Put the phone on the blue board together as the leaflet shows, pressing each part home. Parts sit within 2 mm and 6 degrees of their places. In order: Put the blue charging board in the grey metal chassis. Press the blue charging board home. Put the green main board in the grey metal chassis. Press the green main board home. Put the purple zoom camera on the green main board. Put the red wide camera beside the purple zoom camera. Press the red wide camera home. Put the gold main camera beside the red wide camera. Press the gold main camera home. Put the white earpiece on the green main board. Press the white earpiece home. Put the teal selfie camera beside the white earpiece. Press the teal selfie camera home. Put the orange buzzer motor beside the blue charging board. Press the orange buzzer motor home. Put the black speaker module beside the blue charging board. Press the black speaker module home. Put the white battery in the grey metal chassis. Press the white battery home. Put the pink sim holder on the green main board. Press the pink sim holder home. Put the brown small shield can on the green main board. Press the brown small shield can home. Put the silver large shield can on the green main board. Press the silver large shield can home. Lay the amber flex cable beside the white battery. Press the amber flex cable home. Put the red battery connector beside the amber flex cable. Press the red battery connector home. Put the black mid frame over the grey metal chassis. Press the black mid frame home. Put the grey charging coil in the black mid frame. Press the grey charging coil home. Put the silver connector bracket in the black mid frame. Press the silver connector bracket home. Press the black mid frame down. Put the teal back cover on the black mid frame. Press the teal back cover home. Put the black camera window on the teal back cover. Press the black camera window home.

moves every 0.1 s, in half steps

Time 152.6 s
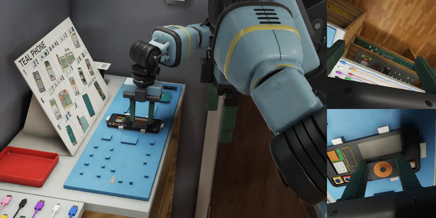C527 R496678583500600500599500483043e555619633 L533605449501600500509500400110e554575378

R500504498
hold
hold
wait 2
R500502500
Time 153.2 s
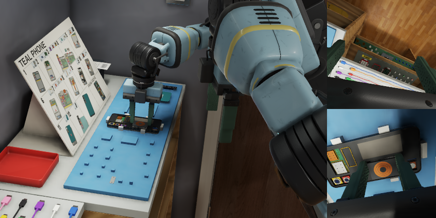C527 R496679583499600500599501484043e555619633 L533605449501600500509500400110e554575378

R500504500
R500504500
hold
hold
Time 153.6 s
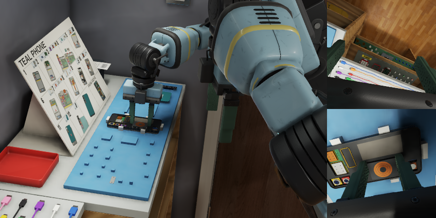C527 R496679583499600500599501484043e555620633 L533605449501600500509500400110e554575378

R500500500500498498510
R500500500500498498504
R500500500500500500500
R500494500
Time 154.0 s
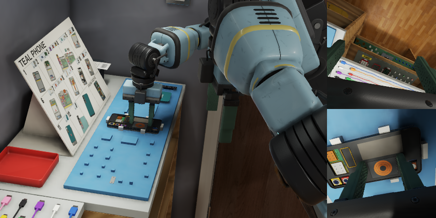C527 R496679583500600500599500485047e554620633 L533605449501600500509500400110e554575378

R500488498
R496490489
R494496479
R495500483
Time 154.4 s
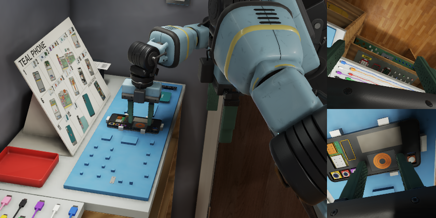C527 R495678580500600500599500485047e553619632 L533605449501600500509500400110e554575378

hold
hold
R500500502500500502460
R500500500500500502460
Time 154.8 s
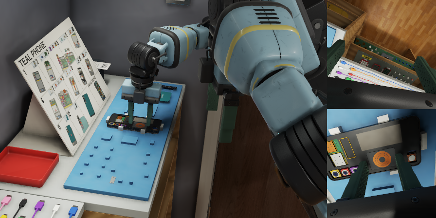C527 R495678580499600500599501484036e552619632 L533605449501600500509500400110e554575378

R500502500500500500460
R500502500500500500471
hold
hold
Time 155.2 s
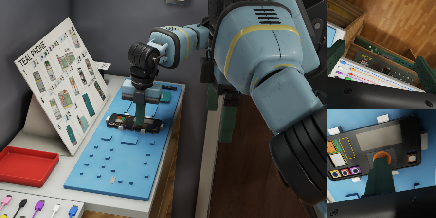C527 R495678580499600500599501484000e552619632 L533605449501600500509500400110e554575378

hold
R500506500
R500514500
R500512502
R503504504
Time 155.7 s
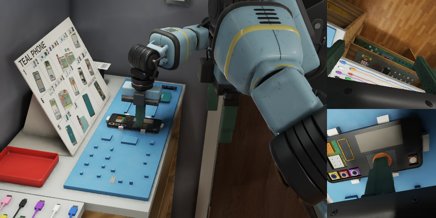C527 R495680580499600500599501484000e552620632 L534605448501600500509500400110e554575378

R505504503
R505504505
R505506505
R505510503
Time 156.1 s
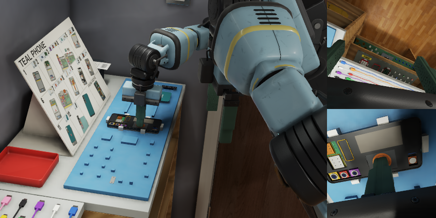C527 R495680580499600500599501484000e553620632 L533605448501600500509500400110e554575378

hold
hold
R502504502
R500498500
R498492498
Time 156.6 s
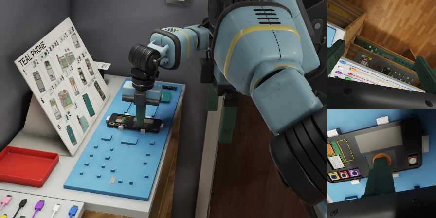C527 R495679580499600500599501484000e553620632 L533605448501600500509500400110e554575378

R497484496502498498500
R496478478502486500500
R492478455500470500536e467486483
R485484427500452500500e446484471
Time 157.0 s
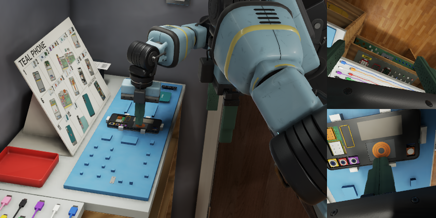C527 R494676576499600501600501495006e549618630 L534605449501600500509500400110e554575378

R480490406500438500500e427486454
R479494392500430500500
R478496386500426500500
R478502384500424500500
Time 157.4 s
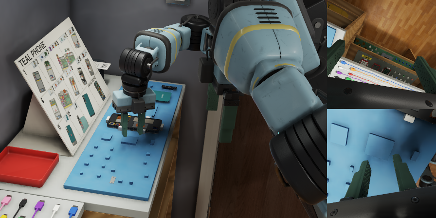C527 R489674553499600501590500544036e532616618 L533605449501600500509500400110e554575378

R476502384500424500500e422494414
R476504386498424500500e429494409
R476506386498424500500e437500407
R478510394500428500500e445506406
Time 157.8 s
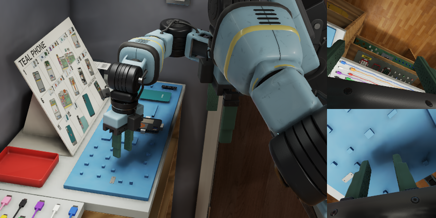C527 R484675528500600500551500586036e516615599 L533605449501600500509500400110e554575378

R481512404500434500500e456508412
R485516423498450500500e472508434
R489520447498464500500
R493514473
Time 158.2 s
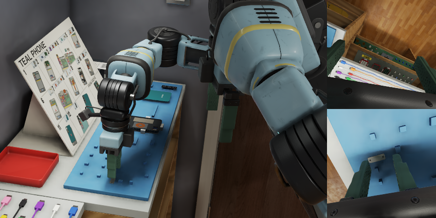C527 R481678511501600500515500599036e509617583 L533605448501600500509500400110e554575378

R499508492500494502500
hold
hold
hold
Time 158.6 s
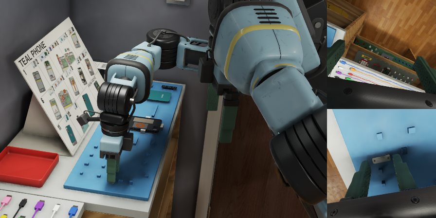C527 R480679510500600500512500599036e509618582 L533605449501600500509500400110e554575378

hold
R500506500
R500510500
R500514500
R500514500
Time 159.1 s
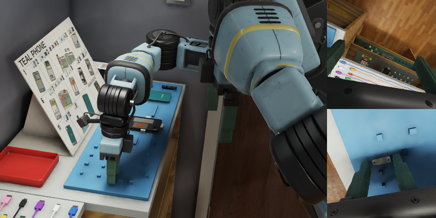C527 R480681510500600500512500599036e509619582 L533605449501600500509500400110e554575378

R500510500
R500506500
hold
hold
R500502500500500498491
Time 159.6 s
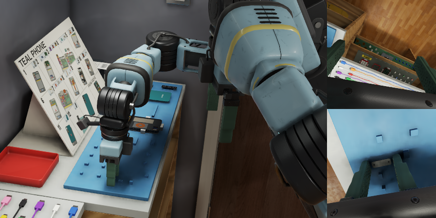C527 R480682510500600500512500599036e508619582 L534605449501600500509500400110e554575378

hold
hold
hold
R500494500
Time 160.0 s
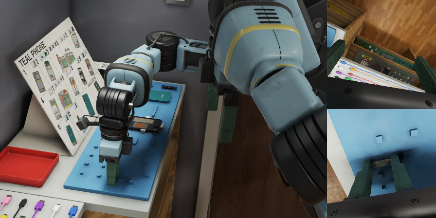C527 R480682510500600500512500599029e508619582 L533605449501600500509500400110e554575378

R500480500
R500472510
R502476532
R504484558
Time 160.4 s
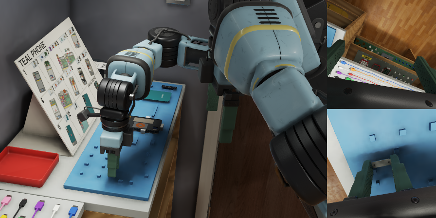C527 R481677515500600500512500599029e509617585 L533605448501600500509500400110e554575378

R504488583500502500500
R505490599
R506492606500502500500
R507494610e555492584
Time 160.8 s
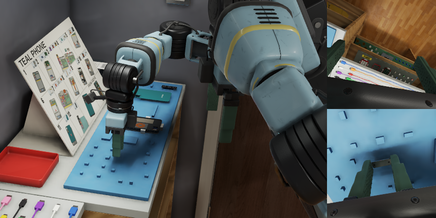C527 R482675536500600500513500599029e518617602 L533605449501600500509500400110e554575378

R507494610500502500500
R507496610
R507498610
R507500610500502498500
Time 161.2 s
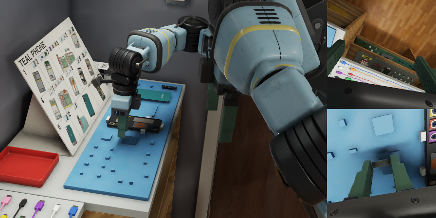C527 R484674560500600499514501599029e532617618 L533605449501600500509500400110e554575378

R505500611
R504502607502502500500
R505502601
R504506584
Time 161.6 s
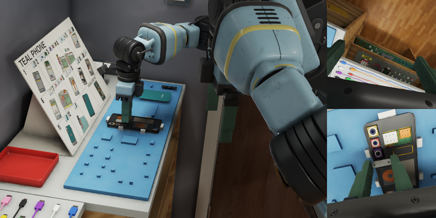C527 R485675583500600500516500599029e545619628 L533605449501600500509500400110e554575378

R503510562500502500500
R501512538
R499512516
R500510502
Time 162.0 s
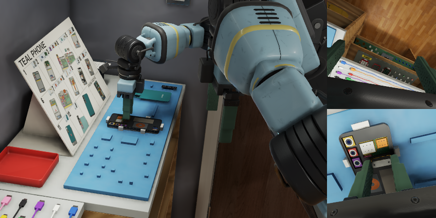C527 R485677590500600499516500599029e551620631 L533605449501600500509500400110e554575378

R500506498
hold
R500502500
hold
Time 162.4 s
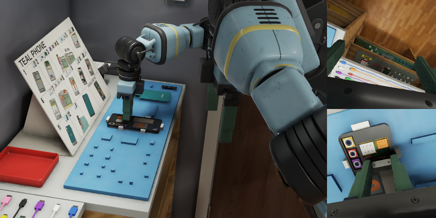C527 R485678590500600500516500599029e550620631 L533605449501600500509500400110e554575378

hold
hold
R500502500499500496500
R500506500499498494500
R500508500499498494500
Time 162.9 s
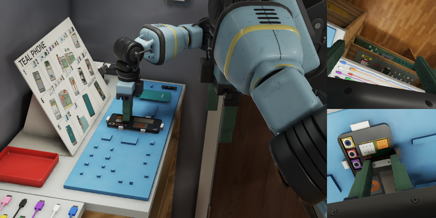C527 R485679590503600499515500599029e550620630 L533605449501600500509500400110e554575378

hold
hold
R500502500500500500504
hold
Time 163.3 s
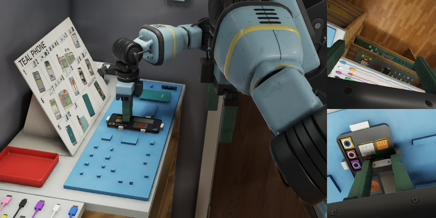C527 R485679590504600499515500599033e549620630 L534605449501600500509500400110e554575378

R500500500
R500496500
R500492500500500502500
R500494500501500504500
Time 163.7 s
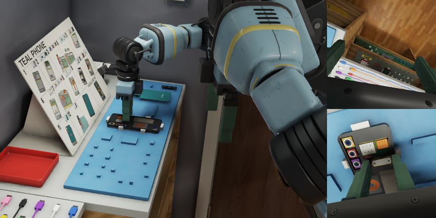C527 R485678590503600499515500599033e549620630 L533605449501600500509500400110e554575378

R502496500501502506500
hold
R500500500500500502500
hold
R500502500500500500467
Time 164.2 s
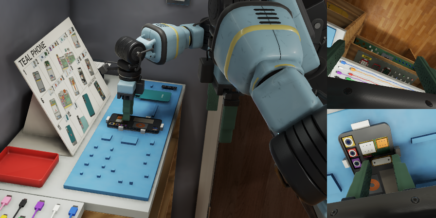C527 R485678590501600500516500599033e550620631 L533605449501600500509500400110e554575378

hold
hold
hold
hold
